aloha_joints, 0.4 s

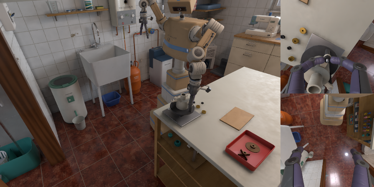R joints 147 0 -109 82 -84 58 75, 337 -83 387, 0 0 -100, 0 100 0, 126, tips 0 -74 146, 0 74 147. L joints -47 128 -1 70 -42 40 -33, 353 631 122, 0 0 -100, 76 66 0, 12, tips 0 15 129, 0 -13 130. Torso joints 517. Base. Camera 898 1208 702, -30 -78 -55, -92 39 -5
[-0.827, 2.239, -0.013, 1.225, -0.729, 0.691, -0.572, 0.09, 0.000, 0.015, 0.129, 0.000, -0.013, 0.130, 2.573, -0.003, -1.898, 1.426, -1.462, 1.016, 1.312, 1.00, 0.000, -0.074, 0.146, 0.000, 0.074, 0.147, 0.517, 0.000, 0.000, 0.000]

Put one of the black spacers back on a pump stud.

[-0.821, 2.241, -0.014, 1.228, -0.732, 0.693, -0.572, 0.13, 0.000, 0.019, 0.130, 0.000, -0.016, 0.130, 2.573, -0.003, -1.898, 1.426, -1.462, 1.016, 1.312, 1.00, 0.000, -0.074, 0.146, 0.000, 0.074, 0.147, 0.517, 0.000, 0.000, 0.000]
